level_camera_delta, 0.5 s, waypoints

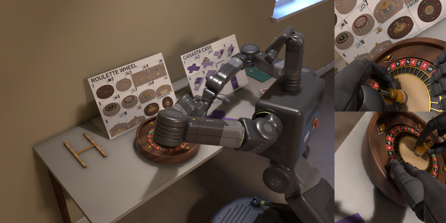R 170 1005 1219, 15 99 9, -85 17 -50, 30, tips 55 104 74, 27 143 97, 4 153 102, -17 145 97, -40 123 85. L 14 964 1141, 0 100 -1, 75 -1 -66, 21, tips 15 -28 124, 24 -64 125, 6 -64 125, -10 -42 56, -22 -42 51. Base. Camera 1824, 0 60 80, 100 -1 0

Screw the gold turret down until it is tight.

R500500500500500500498t500500500i500500500m499496502r499500500l500500500 L499499500501568500485t500490497i499506498m500504498r500501501l500500500 B500500500
